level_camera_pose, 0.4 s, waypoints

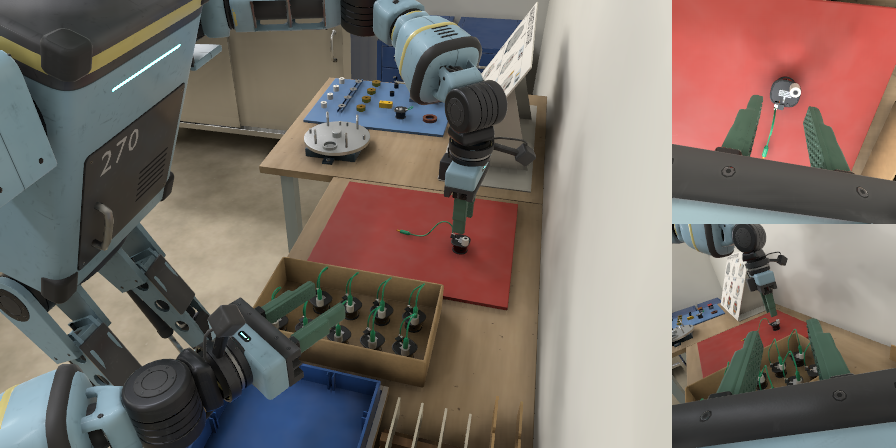R -37 486 496, 74 0 67, 67 -1 -74, 43. L 198 589 801, 0 100 0, -43 0 -90, 41. Base. Camera 667, -2 60 80, 100 4 0
R491621374574500567567499426043 L549647450500600500457500410041 B500500500

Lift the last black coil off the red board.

L550658450501600500458500409041
